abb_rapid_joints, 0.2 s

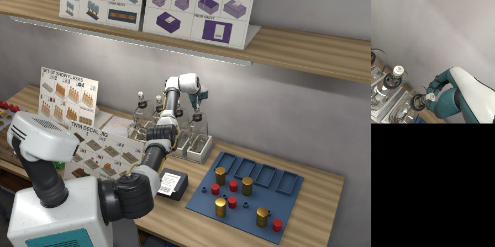R joints 68 20 30 0 -62 13, 680 -487 303, 1 0 -100, 88 -48 1, 12, tips 16 32 124, 24 58 125, 6 61 124, -10 43 56, -22 42 51. Torso joints 451. Base. Camera -634 -260 1328, 76 -10 -65, -19 -98 -8
MoveAbsJ [67.9,20.0,29.6,-0.1,-61.8,12.7], vmax, fine, tool0;
g_MoveTo 11.8;
Set_thumb [15.6,32.3,124.0];
Set_index [24.1,57.6,125.2];
Set_middle [6.1,60.6,124.1];
Set_ring [-10.0,42.9,55.9];
Set_little [-21.8,41.9,50.9];
Set_torso [451.1];
Set_base [0.0,0.0,0.0];

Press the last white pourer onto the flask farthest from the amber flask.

MoveAbsJ [67.9,19.9,28.3,-0.2,-61.1,12.7], vmax, fine, tool0;
g_MoveTo 0.0;
Set_thumb [17.9,60.9,112.2];
Set_index [21.1,43.7,119.5];
Set_middle [5.6,49.4,119.3];
Set_ring [-10.4,42.5,55.9];
Set_little [-21.4,41.8,51.1];
Set_base [-0.1,-0.2,0.0];
